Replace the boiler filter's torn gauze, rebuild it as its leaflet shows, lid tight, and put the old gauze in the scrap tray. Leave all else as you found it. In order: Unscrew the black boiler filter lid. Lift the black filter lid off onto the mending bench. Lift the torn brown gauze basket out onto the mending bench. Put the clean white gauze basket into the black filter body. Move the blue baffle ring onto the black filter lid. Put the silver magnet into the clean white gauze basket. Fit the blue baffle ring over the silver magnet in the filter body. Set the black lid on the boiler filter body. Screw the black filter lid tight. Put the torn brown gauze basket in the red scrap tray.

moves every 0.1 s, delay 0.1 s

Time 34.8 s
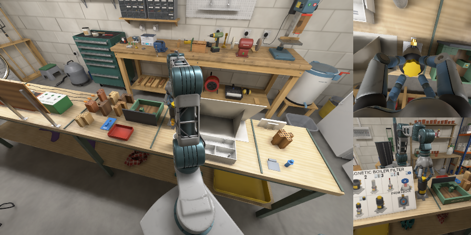C545 R497636415500600500446500584054t500463658i536500657m500537658r464500657e508559345

R500500500500552500500
R500500500500553500500
R500500500500553500500
R500500500500552500500
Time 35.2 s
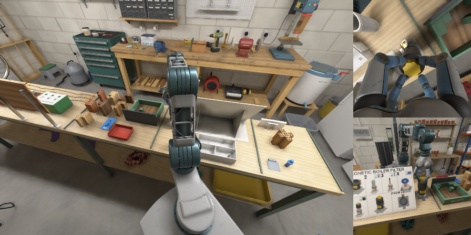C545 R498636415500600500519500598054t500463658i536500657m500537658r464500657e505559344

R500500500500552500500
R500500500500553500500
R500500500500553500500
R500500500500552500500
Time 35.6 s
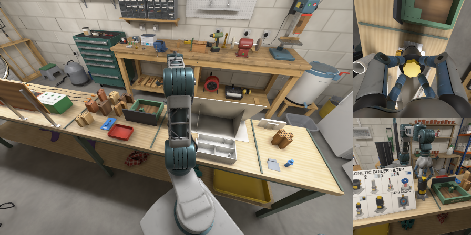C545 R497636415500600500582500557054t500463658i536500657m500537658r464500657e502559344

R500500500500552500500
R500500500500553500500
R500500500500553500500
R500499500500552500500
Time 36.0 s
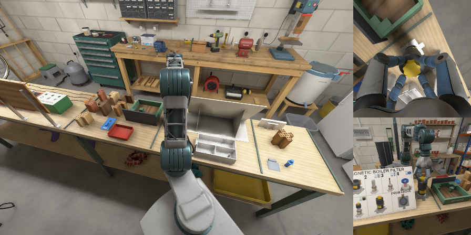C545 R498636415500600500599500485054t500463658i536500657m500537658r464500657e499560344

R500499500500549500500
R499500500500531500500
R499500500500512500500
hold
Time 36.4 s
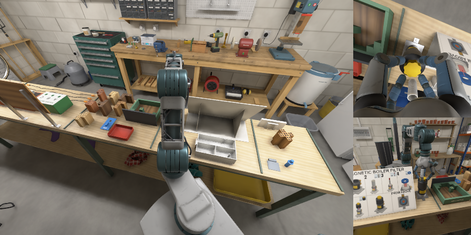C545 R497636415500600500576500434054t500463658i536500657m500537658r464500657e498561344

hold
Rt500505500i496500500m500495500r505500500
hold
Rt500506500i496500500m500495500
Rt500506500i496500500m500495500r505500500
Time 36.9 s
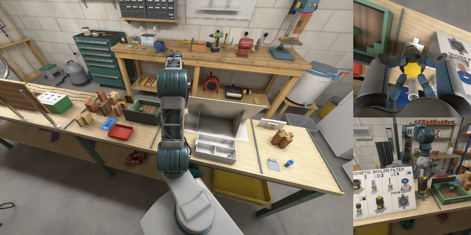C545 R497636415500600500575500434048t500467658i534500657m500534658r467500657e498561344

Rt500506500i496500500m500498500
Rt500501500i496500500m500500499r499500500
Rt500505498i494500498m500492497r507500498
Rt500515493i479500491m500476490r522500490
Rt500521490i472500486m500469485r530500485
Rt500521490i471500485m500468484r530500484
